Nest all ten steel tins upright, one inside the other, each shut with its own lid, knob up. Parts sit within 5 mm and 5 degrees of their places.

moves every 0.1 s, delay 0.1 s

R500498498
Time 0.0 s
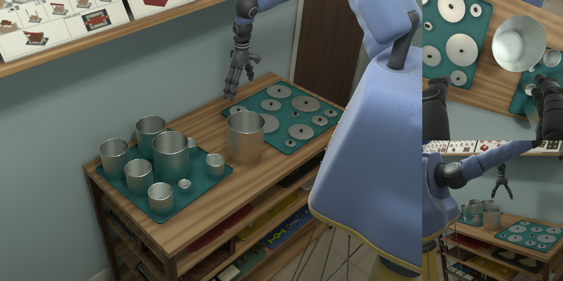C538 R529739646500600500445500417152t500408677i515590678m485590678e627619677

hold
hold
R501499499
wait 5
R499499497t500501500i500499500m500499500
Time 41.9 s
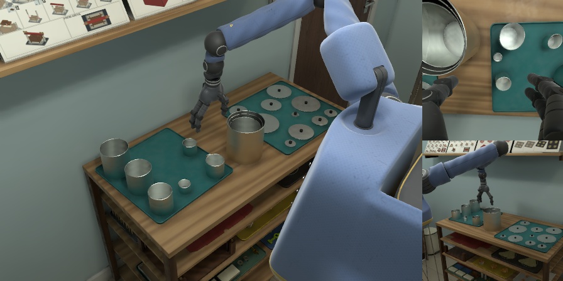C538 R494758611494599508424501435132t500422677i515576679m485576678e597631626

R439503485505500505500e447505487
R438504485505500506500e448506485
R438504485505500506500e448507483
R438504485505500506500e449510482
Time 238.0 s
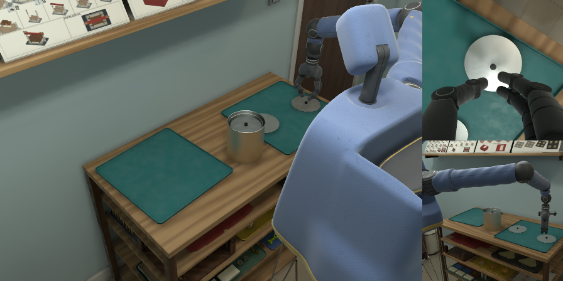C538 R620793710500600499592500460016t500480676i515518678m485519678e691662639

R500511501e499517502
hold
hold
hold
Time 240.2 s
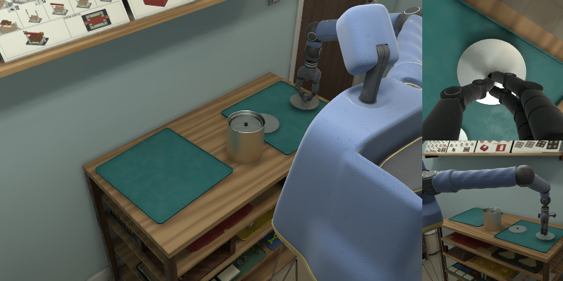C538 R618795709500600500592500460000t500491676i515507678m485503678e691667639

R465470467e489487503
R464472466e489489503
R463473465m500493496e486490504
R463474465
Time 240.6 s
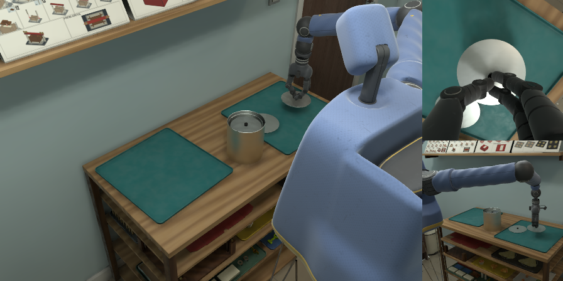C538 R602782694500600501592500460000t500491676i515507679m485502678e689662640

R463473466
R463474465
R462474465e477486505
R463475465e472476504
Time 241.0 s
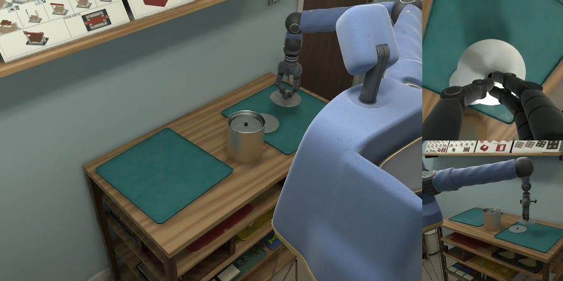C538 R586772681500600501592500460000t500491676i515507679m485502677e683657641

R462474465499500500500e472474503
R462475464e474480503
R463476464e472488504
R463477465e470481502
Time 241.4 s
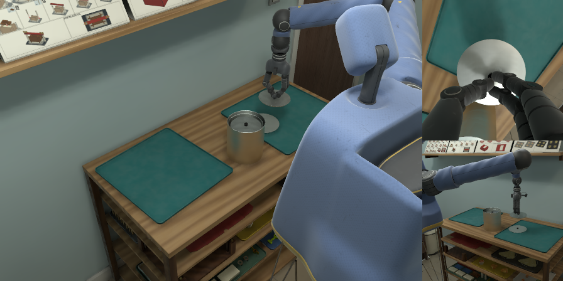C538 R572763668500600501592500460000t500491676i515507679m485502677e672647643

R462477464e466472499
R462478464e465476499
R461480464e466484500
R464486466e468491501
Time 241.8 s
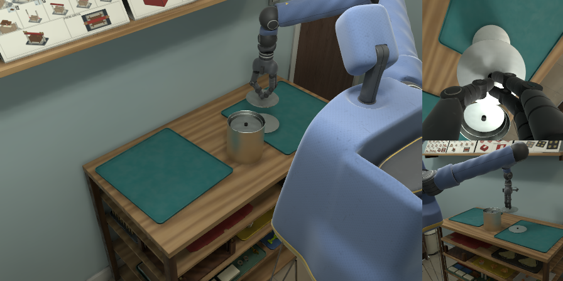C538 R554753652500600501591500460000t500491676i515507679m485502677e658637643

R468492470e471496501
R480502480
R491511490
R498509496
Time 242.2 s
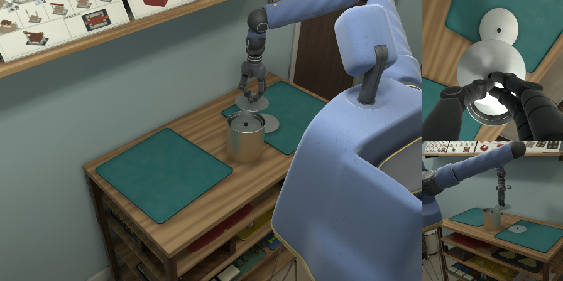C538 R542752642500600500591500459000t500491676i515507679m485502677e646634643

hold
R500498499
hold
hold
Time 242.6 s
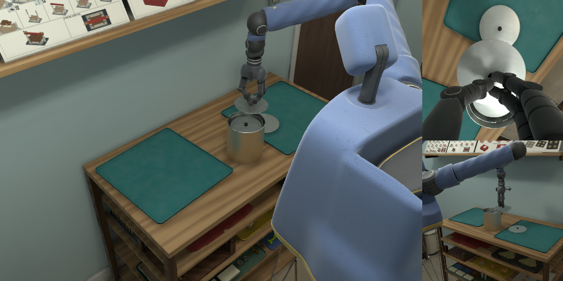C538 R542754642500600500591500460000t500491676i515507679m485502677e645635644

hold
R497499489
R495499478501500501500
R492498468502500502500
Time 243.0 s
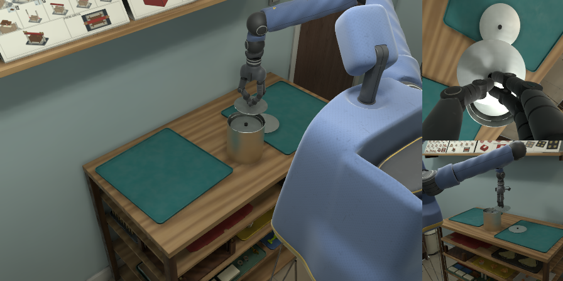C538 R541754640500600500591500460000t500491676i515507679m485502677e644635644

R491498463502500503500e494499500
R491498461502500503500e492499500
R491499462502500502500e489499500
R492501469501500502500e489502500
